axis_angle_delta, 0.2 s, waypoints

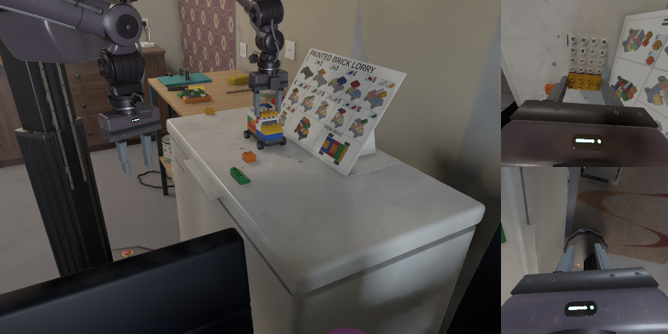R 362 -230 123, 0 0 -100, -50 -86 0, 38. L 523 233 111, 0 0 -100, 73 69 0, 63. Base. Camera 802 -813 475, -27 84 -46, 95 31 0

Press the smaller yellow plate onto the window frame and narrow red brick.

right rotation: -0.35 -0.94 0.04 0.1
left position: 0.0 0.0 0.0; rotation: -0.05 -0.07 -1.00 0.3; gripper: 5.1
base: 0.0 0.0 0.0
